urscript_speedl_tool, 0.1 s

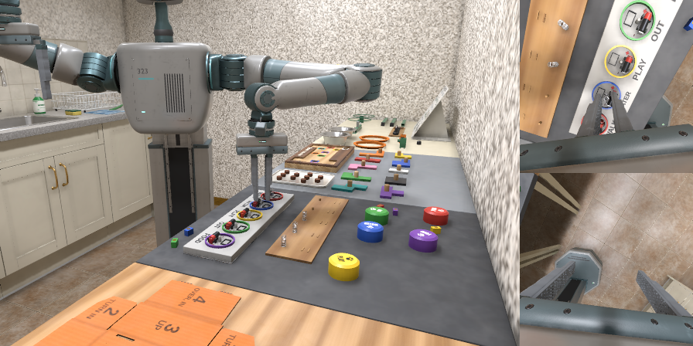R -601 71 975, 0 100 0, -100 0 0, 128. L 4 339 973, 0 100 0, -99 0 -12, 19. Base. Camera 387, 0 27 96, 100 0 0

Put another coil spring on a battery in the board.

speedl(in_tool([0.000, 0.000, 0.000, 0.00, 0.00, 0.00]), a=5) # right
rq_move(0) # right
speedl(in_tool([0.000, -0.001, -0.026, 0.00, 0.00, 0.00]), a=5) # left
rq_move(206) # left
set_base([0.000, 0.000, 0.00])
